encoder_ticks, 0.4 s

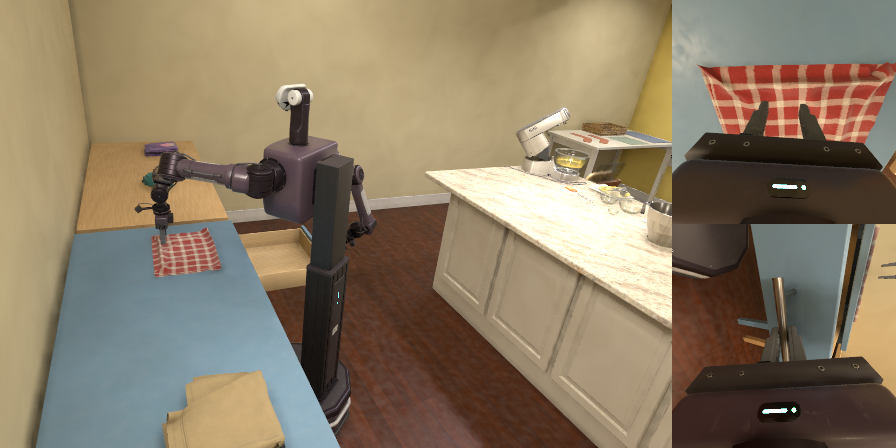R joints -17 61 -92 52 74 43 -20, 114 -403 710, 56 66 -50, 33 38 87, 12. L joints 96 24 -123 69 -62 15 1, 579 189 892, 0 0 -100, 68 -74 0, 44. Torso joints 780. Base. Camera -808 1471 1846, 38 -82 -42, -89 -45 8
1856,2737,1001,2644,2892,2538,1824,12,3135,2317,647,2838,1342,2219,2055,44,780,0,0,2048

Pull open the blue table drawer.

1856,2739,1000,2646,2893,2538,1825,34,3135,2316,647,2838,1342,2219,2055,44,781,0,0,2048
